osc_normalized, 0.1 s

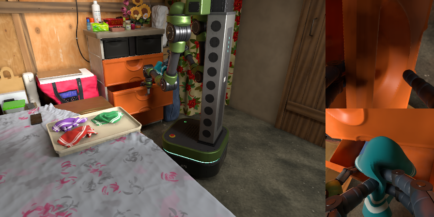R 443 -264 707, 71 19 -68, -4 -95 -31, 2, tips 0 -9 143, 12 8 148, -12 11 146. L 537 -82 506, 56 -32 -77, -67 38 -64, 69, tips 0 43 146, 12 -43 147, -12 -43 147. Base. Camera -500 1521 1192, 43 -80 -41, -88 -47 0

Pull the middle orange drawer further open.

[0.000, 0.000, 0.000, 0.000, 0.000, 0.000, 1.00, 0.000, 0.000, 0.000, 0.000, 0.000, 0.000, 0.000, 0.000, 0.000, -0.013, 0.013, 0.001, 0.000, 0.000, 0.000, -0.04, 0.000, 0.000, 0.000, 0.000, 0.000, 0.000, 0.000, 0.000, 0.000, 0.000, 0.000, 0.000]
